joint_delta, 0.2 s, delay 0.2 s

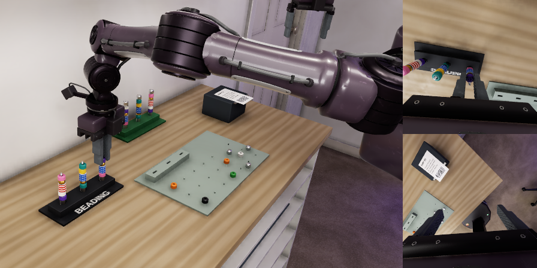R joints 139 23 -136 77 -80 47 155, 555 -229 1209, 0 0 -100, -43 -90 0, 110. L joints 103 48 -123 63 -73 18 129, 567 435 968, 0 0 -100, 40 -92 0, 15. Torso joints 786. Base. Camera -205 831 1509, 65 -59 -47, -62 -77 11

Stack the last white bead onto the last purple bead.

R500500500501500500500500 L509502502503490500498514 B500500500
